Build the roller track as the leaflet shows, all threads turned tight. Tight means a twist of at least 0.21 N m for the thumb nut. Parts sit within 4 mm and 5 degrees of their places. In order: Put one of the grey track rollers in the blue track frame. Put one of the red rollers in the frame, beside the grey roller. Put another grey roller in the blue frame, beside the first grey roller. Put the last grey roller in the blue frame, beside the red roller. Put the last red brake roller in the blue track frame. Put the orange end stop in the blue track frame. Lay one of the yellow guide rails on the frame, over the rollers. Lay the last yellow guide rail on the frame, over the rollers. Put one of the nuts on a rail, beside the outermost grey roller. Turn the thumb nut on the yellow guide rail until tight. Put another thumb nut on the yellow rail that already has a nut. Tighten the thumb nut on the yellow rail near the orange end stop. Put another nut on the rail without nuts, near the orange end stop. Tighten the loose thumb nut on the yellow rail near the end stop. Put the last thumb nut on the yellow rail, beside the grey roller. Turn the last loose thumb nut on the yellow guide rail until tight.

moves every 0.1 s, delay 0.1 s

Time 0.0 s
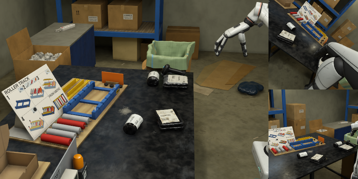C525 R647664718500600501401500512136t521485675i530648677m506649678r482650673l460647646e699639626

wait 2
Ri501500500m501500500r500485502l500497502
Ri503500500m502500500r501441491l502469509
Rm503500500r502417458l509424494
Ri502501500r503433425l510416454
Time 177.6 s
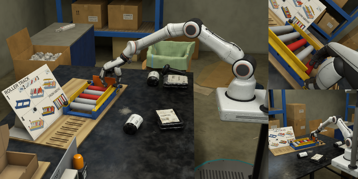C525 R459725741492600500400492503049t525525678i534595678m509596678r486557593l469555585e585623706

R496498522t496511498
R507498523t493507498
R510499516t491501499
R507500507t492496501
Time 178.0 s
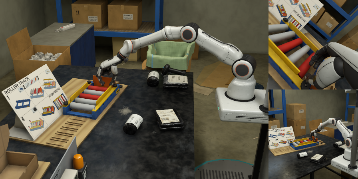C525 R456725748492600500400492504030t527544675i534595678m509596678r486557593l469555585e583629709

R503500501t494493502
Rt497494501
Rt499495501
R510499499t500495501
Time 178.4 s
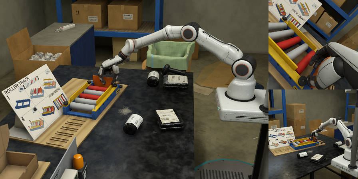C525 R458725750491600500400491503033t519541676i534595678m509596678r486557593l469555585e584629710

R522499498t501495501
R524499491t503494501
R518500483t505494501
R506500477t506496501
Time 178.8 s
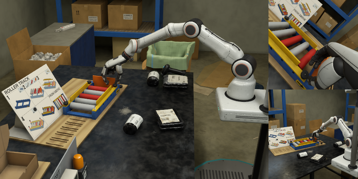C525 R464725750491600501400491503036t516538676i534595678m509596678r486557593l469555585e587622709

R497500476t507499500
R501499484t506503500
R512498496t503504499
R514498515t499503500
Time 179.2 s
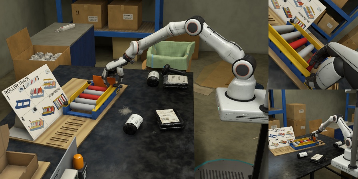C525 R465725741491600500400491503040t523534677i534595678m509596678r486557593l469555585e588618705

R506499530t498502500
R491500528t498502500
R480500516
R487499499t499501500
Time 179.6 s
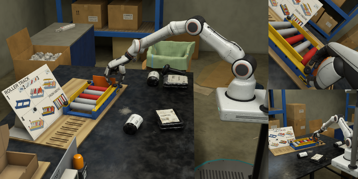C525 R467725750491600500400491503037t522537677i534595678m509596678r486557593l469555585e589620710

R503498487
R508497479
R503498476t504501500
R494499477t506503499
